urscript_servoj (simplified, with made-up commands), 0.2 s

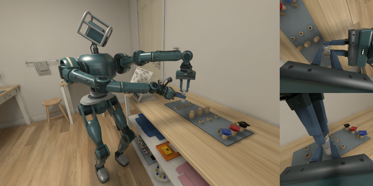R joints 78 -15 -94 47 -142 16 -132, 616 274 169, 59 73 -34, 77 -64 -2, 24. L joints 103 -17 105 46 -107 -91 -88, 619 277 213, 0 0 -100, -87 -49 0, 26. Torso joints 357. Base. Camera 992 -440 484, -70 63 -34, 68 73 -5
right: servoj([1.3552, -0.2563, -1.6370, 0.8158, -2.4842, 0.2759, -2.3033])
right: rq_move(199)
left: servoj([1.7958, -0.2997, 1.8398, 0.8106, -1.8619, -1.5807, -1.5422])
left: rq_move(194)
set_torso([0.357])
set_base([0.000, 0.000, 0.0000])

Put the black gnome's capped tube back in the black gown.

right: servoj([1.3592, -0.2565, -1.6431, 0.8163, -2.4714, 0.2780, -2.3069])
right: rq_move(217)
left: servoj([1.8089, -0.2880, 1.8841, 0.7977, -1.9038, -1.5669, -2.0189])
left: rq_move(217)
